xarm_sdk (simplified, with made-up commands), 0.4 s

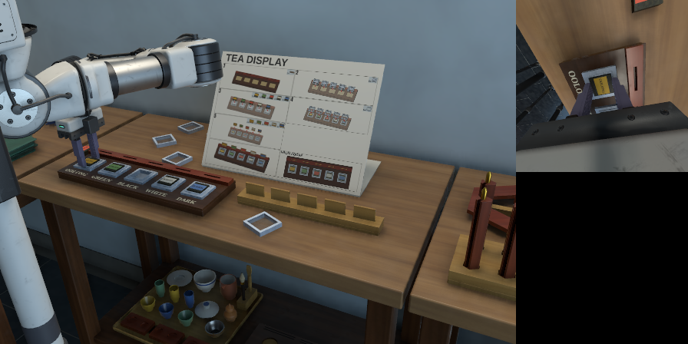R 521 267 843, 0 0 -100, 99 15 0, 36. Base. Camera -128 -781 1377, 70 54 -46, 59 -80 -4
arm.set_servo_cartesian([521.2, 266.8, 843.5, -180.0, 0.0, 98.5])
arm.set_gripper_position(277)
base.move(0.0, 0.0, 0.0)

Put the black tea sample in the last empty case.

arm.set_servo_cartesian([521.2, 266.9, 843.5, -180.1, 0.0, 98.5])
arm.set_gripper_position(354)
base.move(-0.1, 0.1, 0.0)
